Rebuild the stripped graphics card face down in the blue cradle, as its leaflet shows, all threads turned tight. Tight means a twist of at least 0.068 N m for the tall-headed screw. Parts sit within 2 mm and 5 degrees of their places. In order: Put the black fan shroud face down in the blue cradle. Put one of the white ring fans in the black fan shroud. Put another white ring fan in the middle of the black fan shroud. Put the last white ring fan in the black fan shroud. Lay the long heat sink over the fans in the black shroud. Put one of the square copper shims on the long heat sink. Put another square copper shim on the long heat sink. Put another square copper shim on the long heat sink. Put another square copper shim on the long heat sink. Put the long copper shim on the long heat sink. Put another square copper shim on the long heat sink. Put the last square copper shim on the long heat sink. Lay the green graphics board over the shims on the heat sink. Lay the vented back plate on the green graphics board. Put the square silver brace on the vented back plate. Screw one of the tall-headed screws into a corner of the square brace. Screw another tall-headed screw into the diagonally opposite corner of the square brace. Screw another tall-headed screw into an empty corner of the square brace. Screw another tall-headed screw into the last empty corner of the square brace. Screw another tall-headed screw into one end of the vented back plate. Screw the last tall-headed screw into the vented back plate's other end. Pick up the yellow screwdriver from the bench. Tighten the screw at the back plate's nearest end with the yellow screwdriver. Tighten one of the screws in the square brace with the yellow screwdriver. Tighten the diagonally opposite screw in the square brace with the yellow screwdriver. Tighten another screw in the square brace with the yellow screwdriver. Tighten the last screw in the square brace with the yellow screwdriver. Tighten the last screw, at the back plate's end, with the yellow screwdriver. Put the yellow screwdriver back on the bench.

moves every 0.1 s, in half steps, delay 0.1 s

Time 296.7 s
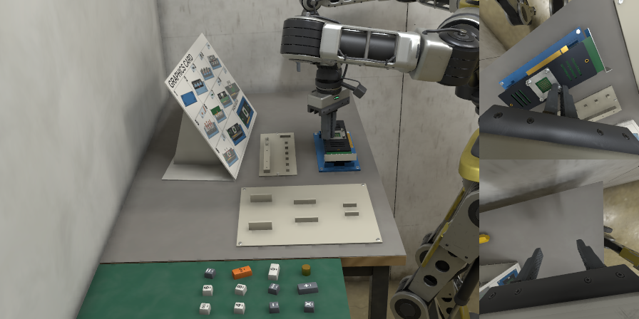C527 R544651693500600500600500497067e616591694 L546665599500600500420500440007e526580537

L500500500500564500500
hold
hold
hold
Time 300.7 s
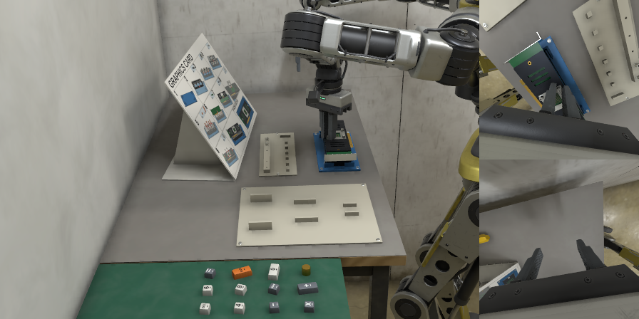C527 R544651693500600500600500497067e616591694 L546665599500600499429500570013e526578538

L500500500500608500500e500500500
L500500500500608500500
L500500500500608500500
L500500500500610500500
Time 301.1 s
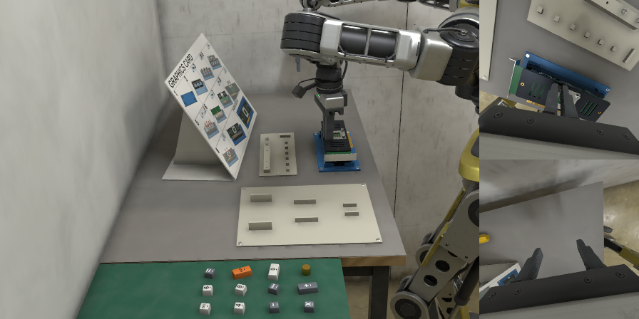C527 R544651693500600500600500497067e616590694 L546665599500600500495500600007e526578537

L500500500500610500500e501496501
L500500500500608500500
L501500499499608501500
L501500499500610500500
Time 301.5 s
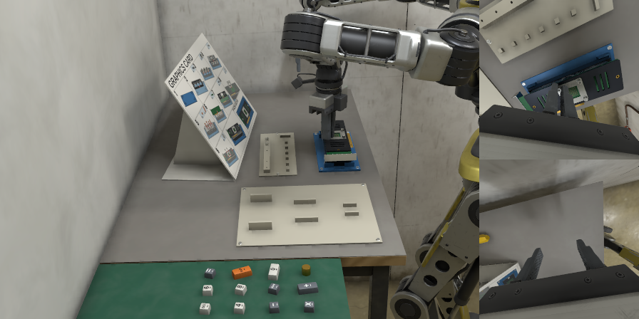C527 R544651693500600500600500497067e616591694 L546665599500600500570500571007e526578537

L500500500499610499500
L500500500499610499500e500500503
L500500500500610500500
L500500500500608500500
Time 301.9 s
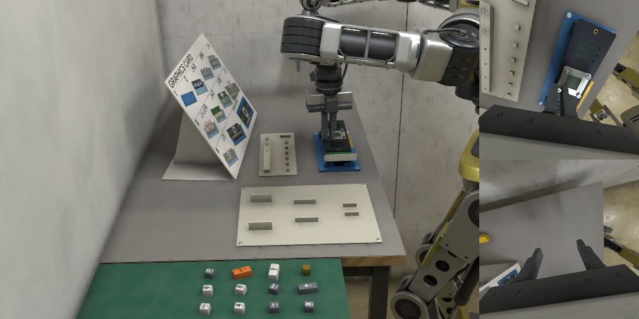C527 R544651693500600500600500497067e616590694 L546665599500600500600500507007e526579537

L500500500500608500500
L500500500500610500500e501498501
L500500500500610500500
L500500500499608501500
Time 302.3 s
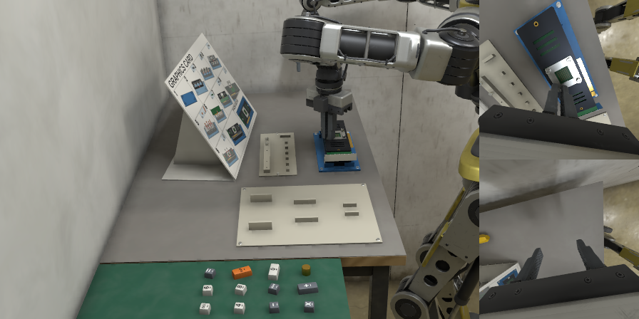C527 R544651693500600500600500497067e616591694 L546665599500600500565500424007e526580537

L499500501500608500500
L499500501500610500500e500498500
L500500500500610500500
L500500500499610501500
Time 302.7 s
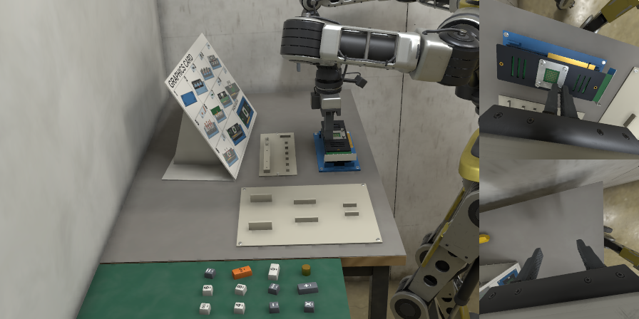C527 R544650693500600500600500497067e616591694 L546665599500600500489500401007e526580537

L500500500500610500500
L500500500500608500500e500500500
L500500500500608500500
L500500500499602501500
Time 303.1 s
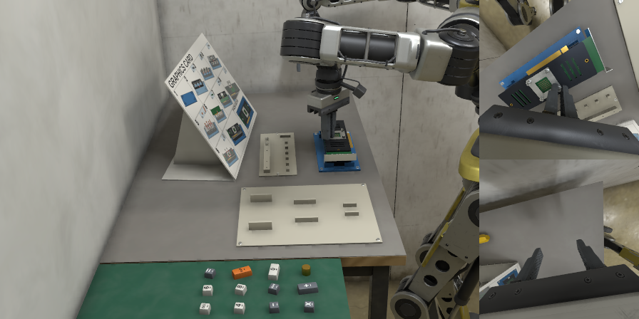C527 R544651693500600500600500497067e616590694 L546665599500600500420500440007e525580536

L500500500500564500500
L500500500500524500500
hold
hold
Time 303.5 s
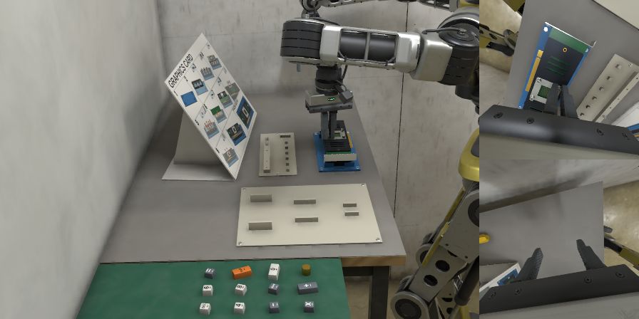C527 R544651693500600500600500497067e616590694 L546665599500600500401500485006e525581536

L500500500500500500510
L500500500500500500509
hold
hold
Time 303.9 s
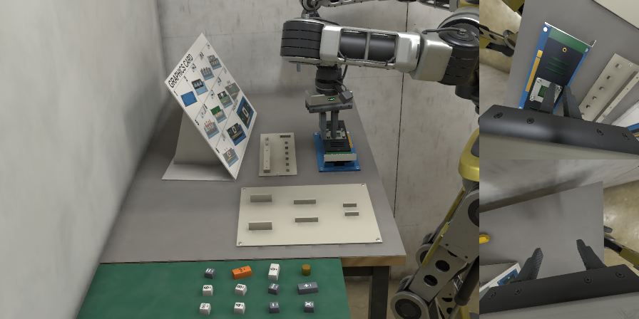C527 R544651693500600500600500497067e616590694 L546665599500600500401500485016e525581536

L500498500
L499486501500496500500
L494474503500486500500e504480499
L481476507500454500500e504482499
L466488510500422500500e503492503
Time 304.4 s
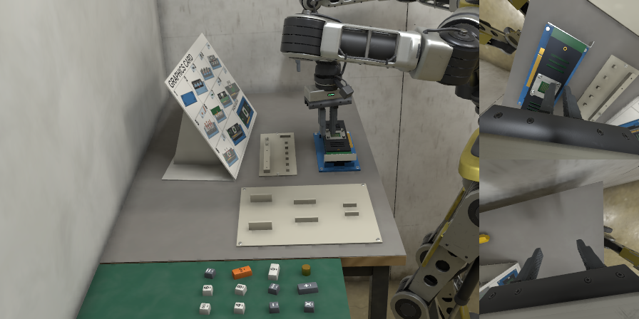C527 R544651693500600500600500497067e616590694 L545661599500600500403500476015e526579536

L457496513500404500500e500498503
L456498514500400500500e500500506
L457500516501398499500e501498510
L457500516501398499500e501498510
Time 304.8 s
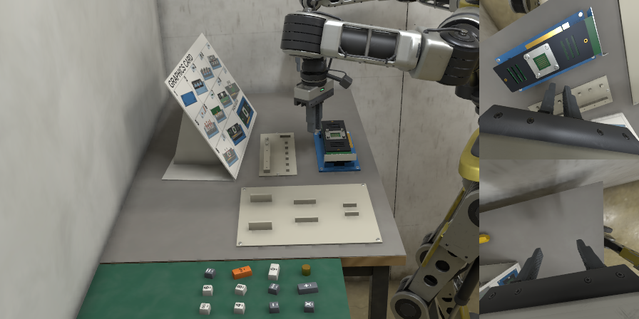C527 R544651693500600500600500497067e616590694 L536660602500600500443500418015e526578536

L456500514500398500500
L456500514500398500500
L456500514500398500500
L456500514500398500500
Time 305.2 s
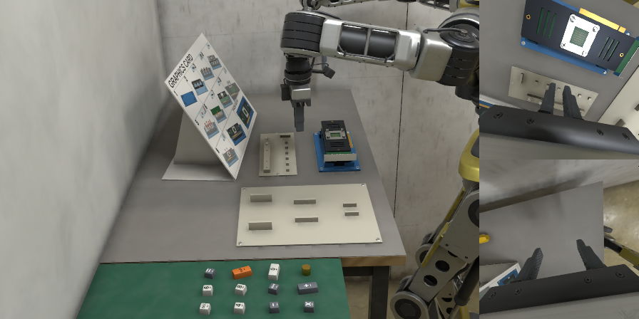C527 R544651693500600500600500497067e616591694 L526660606500600500517500401015e526578539

L457500513501398501500
L457500516501400501500e502496520
L457500516500400500500e504494524
L456500514500398500500e504498524
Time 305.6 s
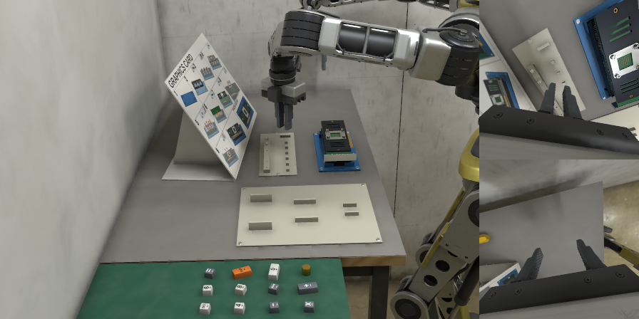C527 R544650693500600500600500497067e616590694 L516660609500600500580500441015e526578542

L457500513500400500500
L460504513500406500500
L469520511500428500500
L480540508501452501500
